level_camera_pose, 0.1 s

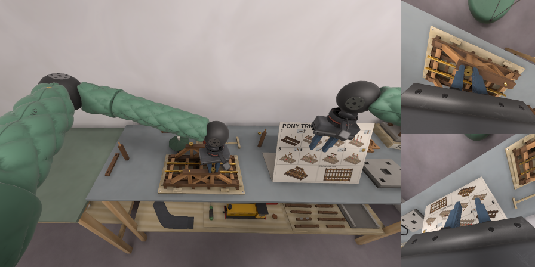R 434 438 388, 0 100 0, -96 0 28, 32. L 51 573 384, 0 100 0, -99 0 -16, 18. Base. Head 1 43. Camera 1600, 0 69 73, 100 0 0
R609609347500600500404500528032 L513643346500600500401500484018 B500500500 E500500

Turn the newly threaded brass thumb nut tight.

L513643346500600500405500530000 E499500
